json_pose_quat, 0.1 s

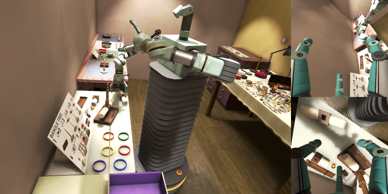R 347 -286 164, -3 -6 -100, 34 94 -6, 104, tips 0 -60 147, 52 30 147, -52 30 147. L 445 120 669, 1 -100 -7, -92 2 -40, 142, tips 0 82 147, 71 -41 147, -71 -41 147. Base. Camera 852 984 890, -45 -74 -49, -88 46 11
{"right": {"position": [0.347, -0.286, 0.164], "rotation": [0.008, -0.173, -0.984, 0.030], "gripper": 0.104, "thumb": [0.000, -0.060, 0.147], "index": [0.052, 0.030, 0.147], "middle": [-0.052, 0.030, 0.147]}, "left": {"position": [0.445, 0.120, 0.669], "rotation": [0.370, 0.405, -0.609, 0.573], "gripper": 0.142, "thumb": [0.000, 0.082, 0.147], "index": [0.071, -0.041, 0.147], "middle": [-0.071, -0.041, 0.147]}, "base": [0.000, 0.000, 0.000]}

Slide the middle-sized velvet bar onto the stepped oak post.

{"right": {"position": [0.333, -0.302, 0.156], "rotation": [0.003, -0.304, -0.949, 0.086], "index": [0.052, 0.030, 0.146], "middle": [-0.052, 0.030, 0.146]}, "left": {"position": [0.445, 0.120, 0.668], "rotation": [0.371, 0.404, -0.608, 0.573]}}
